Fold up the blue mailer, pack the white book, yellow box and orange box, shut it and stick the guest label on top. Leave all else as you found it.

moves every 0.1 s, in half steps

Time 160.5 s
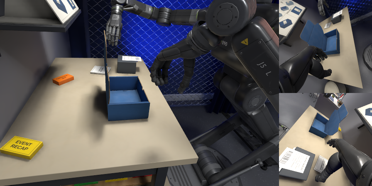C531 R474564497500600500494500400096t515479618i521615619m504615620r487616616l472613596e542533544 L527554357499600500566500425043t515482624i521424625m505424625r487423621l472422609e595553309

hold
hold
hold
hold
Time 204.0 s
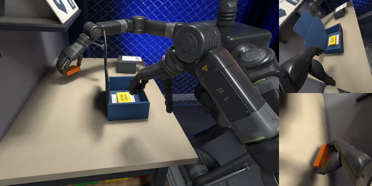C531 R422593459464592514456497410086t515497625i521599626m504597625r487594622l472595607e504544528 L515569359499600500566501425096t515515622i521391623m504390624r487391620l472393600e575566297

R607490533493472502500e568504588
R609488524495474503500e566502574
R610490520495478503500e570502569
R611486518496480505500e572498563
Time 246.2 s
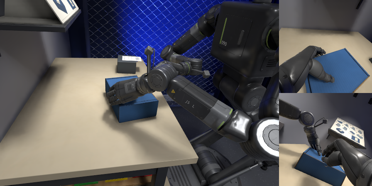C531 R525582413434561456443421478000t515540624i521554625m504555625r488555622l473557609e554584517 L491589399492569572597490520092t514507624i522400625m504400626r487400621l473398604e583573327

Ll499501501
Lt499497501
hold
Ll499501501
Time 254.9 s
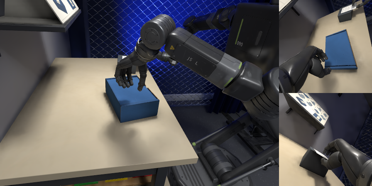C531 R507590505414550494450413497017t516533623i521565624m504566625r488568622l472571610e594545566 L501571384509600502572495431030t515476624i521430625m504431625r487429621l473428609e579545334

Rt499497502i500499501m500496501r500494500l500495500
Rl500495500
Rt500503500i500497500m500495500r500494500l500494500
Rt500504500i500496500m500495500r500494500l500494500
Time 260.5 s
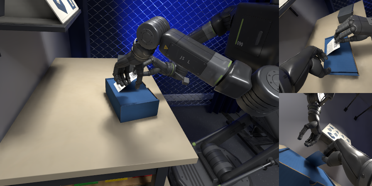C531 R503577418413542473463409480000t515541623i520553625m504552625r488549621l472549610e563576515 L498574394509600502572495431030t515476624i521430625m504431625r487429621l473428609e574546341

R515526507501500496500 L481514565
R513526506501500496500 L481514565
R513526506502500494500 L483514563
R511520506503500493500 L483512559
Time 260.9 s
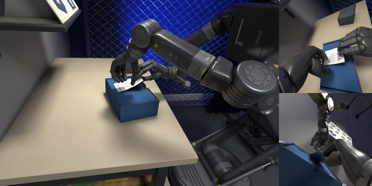C531 R506582419414545474460411479000t515541623i520553625m504552625r488549621l472549610e565577516 L494577405509600501573495432030t515476624i521430625m504431625r487429621l473428609e571547349

R510512503 L490506535
R504504501
hold
L504498498
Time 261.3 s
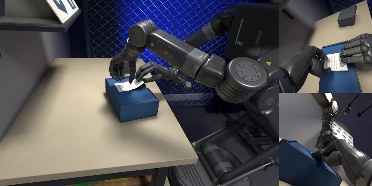C531 R506584420416547474458412478000t515541623i520553625m504552625r488549621l472549610e566578517 L492578410508600501573495432030t515476624i521430625m504431625r487429621l473428609e569546352

hold
hold
L502498501
R502496501
L502496501
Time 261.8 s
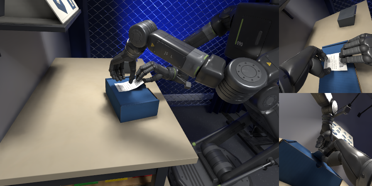C531 R506584420416547474458412478000t515541623i520553625m504552625r488549621l472549610e565578517 L492579410508600501573495432030t515476624i521430625m504431625r487429621l473428609e569547352

hold
R502498501
hold
Rt501507498i500494498m500497499
Rt500503499i500497499m500499500 L503510500
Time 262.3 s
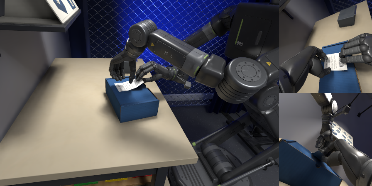C531 R506584420416547474458412478000t515541624i520553625m504552625r488549621l472549610e566578517 L492578410508600501573495432030t515476624i521430625m504431625r487429621l473428609e569547352

Rt500499500i500501500m500501500 L503526500500498500500
Rr500501500l500501500 L503536500e504512498
Rt500498500i500502500m500502500r500502500l500502500 L503534500
Rt500498500i500502500m500503500r500503500l500503500 L503530500
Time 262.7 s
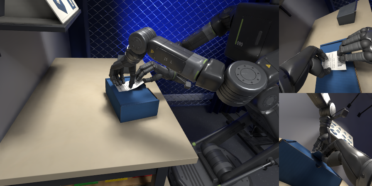C531 R506584420416547474458412478000t515540624i520554625m504553625r488550621l472550610e566578517 L492585410508600501573495432030t515476624i521430625m504431625r487429621l473428609e570549352

Rt500496500i500504500m500504500r500504500l500504500 L503526500
Rt500492500i500506500m500508500r500508500l500512501 L503518500m500499501
R500498500t500491500i500506500r500509500l500512500
Rt500492500i501505501m500505500r500509501 Lm500497502
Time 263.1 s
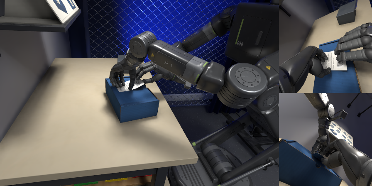C531 R506584420415547474458412478013t515532624i520560625m504560625r488557621l472560610e565578517 L492587411507600502573496432029t515476624i521432625m504433624r487429621l473428609e570550352

Rt500494500l500505499
L505514497498500496500i500498501m500495503
Rt499499500
Li500497501m500494503
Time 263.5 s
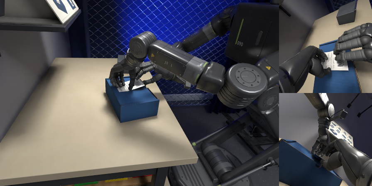C531 R506584420415547474458412478020t515527624i521562626m504562625r488562622l472565609e565578517 L492587411507600502573496432029t515476624i521432625m504433624r487429621l473428609e570550352

Rt499501501 L503516497m500494503
Rt499502501 L503518497m500493504
Rt499503501
R502498501 Li500496501m500492504
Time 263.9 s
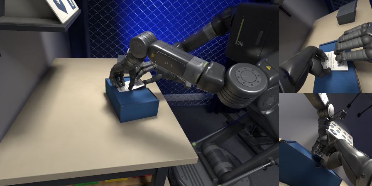C531 R507583420415547474458412478019t515528625i521562626m504562625r488562622l472565609e565578517 L492587411507600502573497432029t515476624i521432625m504433624r487429621l473428609e570550352

R506498502t500502500 L504520498m500491504
R507498503t500502499
R507498503 Lm500490504
R510496503e498496506 Li501495501m500489504
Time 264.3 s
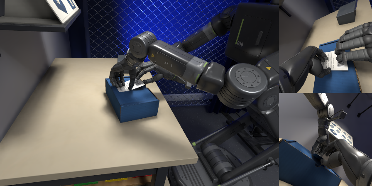C531 R507584421415547474458412478017t516530625i521562626m504562625r488562622l472565609e566578517 L492587411507600503573497432028t515476624i521432625m504433624r487429621l473428609e570550352

R515496504t499501499 Lm500489505
R515494504 Lm499488505
R517496504t498501499
R518496507t499501500 L504520495i500495501m499487505
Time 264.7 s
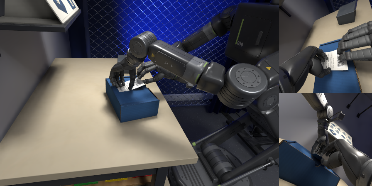C531 R509583421415547474458412478016t515531624i521562626m504562625r488562622l472565609e566578518 L492586411507600502573497432029t515476624i522430626m504433624r487429621l473428609e570550352

R515498507 Lm499487505
R519498508t501500501 Lm499486504
R525498510
R530498514
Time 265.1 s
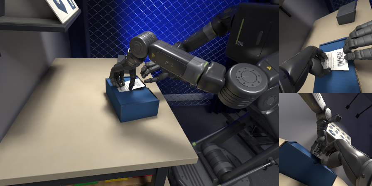C531 R514583423415547474458412478016t515532625i521562626m504562625r488562622l472565609e568578520 L492586411506600502573497432030t515476624i521429626m504432625r487429621l473428609e570550352

R530498514 Lm500485505
R518498507
R506500502 Li499499500
R497500500e493494502 Lm499485505
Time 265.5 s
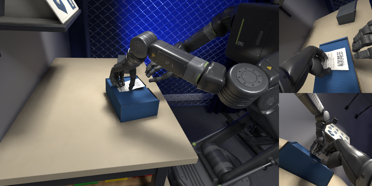C531 R518582425415547474458412478016t515531625i521562626m504562625r488562622l472565609e570579522 L493586410506600502573497432031t515476624i521429626m504432625r487429621l473428609e570550352

hold
Lm499484505
Li500500499
Li500501500m500483505
hold
R496502499 Li501502500
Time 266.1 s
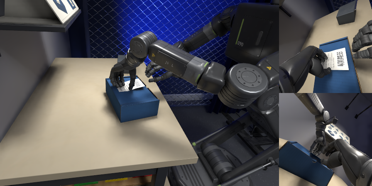C531 R518582425415547474458412478016t515531625i521562626m504562625r488562622l472565609e569578522 L492586410506600502573497432030t515476624i520429626m504432625r487429621l473428609e570550352

R494504498 Lm499482505
hold
R498500499
hold
Lm499481505
R504508501501498496500
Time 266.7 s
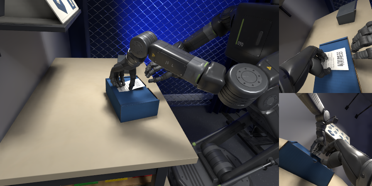C531 R518583425415547474458412478016t515531625i521562626m504562625r488562622l472565609e569579522 L492586410506600502573497432030t515476624i521431625m504432625r487429621l473428609e570550352

R516524505503498490500 L501520498
R523534506507498485500 L501518498m500480505
R522536502509496479500
R514534499510496475500 L501516498
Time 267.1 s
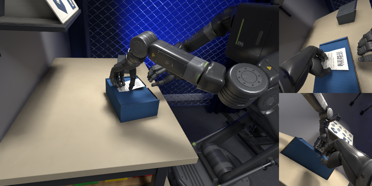C531 R523590425423558475448419473016t515531625i521562626m504562625r488562622l472565609e571579524 L493586410507600502573496432030t515476624i521431625m504431625r487429621l473428609e570550352

R508530496510496475500
R501526496509498479500 L500514500
R495520493506498487500e489492494 L502514501
R488518493503498493500 Lm499481505
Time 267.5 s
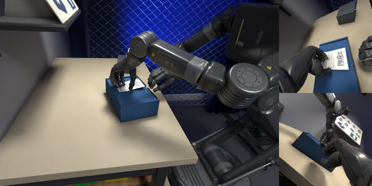C531 R523595425430568477439427468016t515531625i521562626m504562625r488562622l472565609e570579523 L493586410507600502574496432031t515476624i521431625m504430625r487429621l473428609e570550352

R481514492 L502512501
R484510495 L509512505498498496500
R491504498 L522514510
R497500500 L536516516
